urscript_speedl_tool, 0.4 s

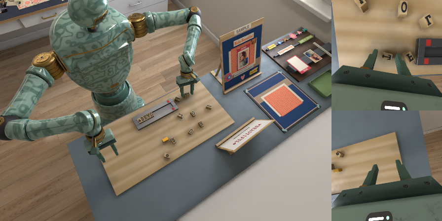R -218 780 188, 23 90 -38, -87 0 -50, 50. L 154 876 579, 13 93 -35, -94 0 -34, 50. Base. Camera 913, 3 88 47, 100 -3 0

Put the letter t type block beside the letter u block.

speedl(in_tool([0.000, 0.000, 0.000, 0.00, 0.00, 0.00]), a=5) # right
rq_move(139) # right
speedl(in_tool([-0.001, 0.001, 0.000, 0.00, 0.00, 0.00]), a=5) # left
rq_move(252) # left
set_base([0.000, 0.000, 0.000])
